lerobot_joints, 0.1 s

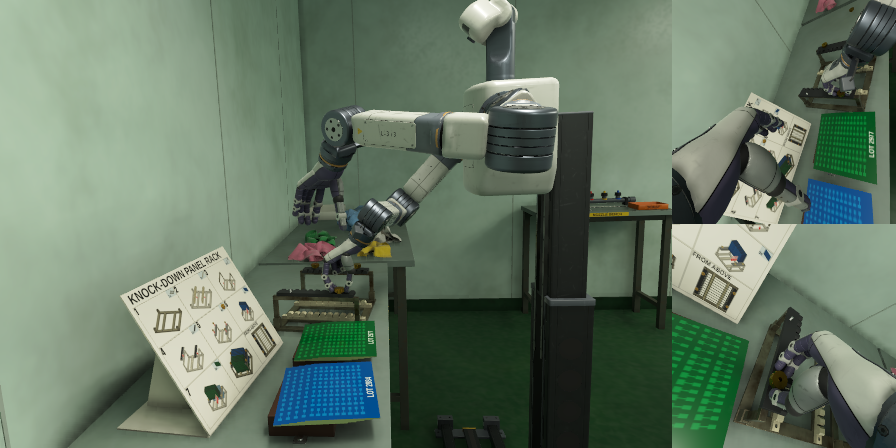R joints 42 9 -77 96 6 -97 88, 481 39 952, 0 0 -100, 97 -25 0, 24, tips 15 25 125, 24 66 125, 6 62 125, -10 43 56, -22 42 51. L joints 55 77 -51 116 96 -61 -17, 476 295 1174, 0 -1 -100, -64 77 -1, 96, tips 15 12 123, 21 -106 124, 4 -106 125, -13 -107 122, -28 -104 102. Torso joints 873. Base. Camera 357 1312 1336, 10 -98 -16, -99 -9 -5
{"right_j1.pos": 41.9, "right_j2.pos": 9.5, "right_j3.pos": -76.9, "right_j4.pos": 96.5, "right_j5.pos": 6.1, "right_j6.pos": -96.8, "right_j7.pos": 88.4, "right_grip.pos": 25, "right_thumb_x.pos": 14.8, "right_thumb_y.pos": 25.5, "right_thumb_z.pos": 124.6, "right_index_x.pos": 23.9, "right_index_y.pos": 65.8, "right_index_z.pos": 125.0, "right_middle_x.pos": 5.6, "right_middle_y.pos": 62.5, "right_middle_z.pos": 124.8, "right_ring_x.pos": -10.5, "right_ring_y.pos": 42.7, "right_ring_z.pos": 55.9, "right_little_x.pos": -22.3, "right_little_y.pos": 42.2, "right_little_z.pos": 50.6, "left_j1.pos": 54.8, "left_j2.pos": 77.4, "left_j3.pos": -51.3, "left_j4.pos": 115.7, "left_j5.pos": 95.5, "left_j6.pos": -60.9, "left_j7.pos": -16.8, "left_grip.pos": 100, "left_thumb_x.pos": 15.1, "left_thumb_y.pos": 12.0, "left_thumb_z.pos": 123.1, "left_index_x.pos": 21.1, "left_index_y.pos": -105.7, "left_index_z.pos": 124.2, "left_middle_x.pos": 4.0, "left_middle_y.pos": -106.2, "left_middle_z.pos": 125.3, "left_ring_x.pos": -12.5, "left_ring_y.pos": -106.9, "left_ring_z.pos": 121.5, "left_little_x.pos": -28.1, "left_little_y.pos": -104.4, "left_little_z.pos": 102.2, "t1.pos": 873.3, "forward.pos": 0.0, "left.pos": 0.0, "turn_left.pos": 0.0}

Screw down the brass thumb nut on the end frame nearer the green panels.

{"right_j1.pos": 47.0, "right_j2.pos": 19.4, "right_j3.pos": -81.4, "right_j4.pos": 102.3, "right_j5.pos": 15.9, "right_j6.pos": -75.1, "right_j7.pos": 66.8, "right_grip.pos": 36, "right_thumb_x.pos": 14.8, "right_thumb_y.pos": 21.8, "right_thumb_z.pos": 123.6, "right_index_x.pos": 23.9, "right_index_y.pos": 69.8, "right_index_z.pos": 125.0, "right_middle_x.pos": 5.6, "right_middle_y.pos": 70.6, "right_middle_z.pos": 124.8, "right_ring_x.pos": -10.5, "right_ring_y.pos": 42.7, "right_ring_z.pos": 60.0, "right_little_x.pos": -22.3, "right_little_y.pos": 41.1, "right_little_z.pos": 53.6, "left_j1.pos": 54.8, "left_j2.pos": 77.4, "left_j3.pos": -51.3, "left_j4.pos": 115.7, "left_j5.pos": 95.5, "left_j6.pos": -61.0, "left_j7.pos": -16.7, "left_grip.pos": 100, "left_thumb_x.pos": 15.1, "left_thumb_y.pos": 12.0, "left_thumb_z.pos": 123.1, "left_index_x.pos": 21.1, "left_index_y.pos": -105.7, "left_index_z.pos": 124.2, "left_middle_x.pos": 4.0, "left_middle_y.pos": -106.2, "left_middle_z.pos": 125.3, "left_ring_x.pos": -12.5, "left_ring_y.pos": -106.9, "left_ring_z.pos": 121.5, "left_little_x.pos": -28.1, "left_little_y.pos": -104.4, "left_little_z.pos": 102.2, "t1.pos": 872.8, "forward.pos": 0.0, "left.pos": -0.1, "turn_left.pos": 0.0}
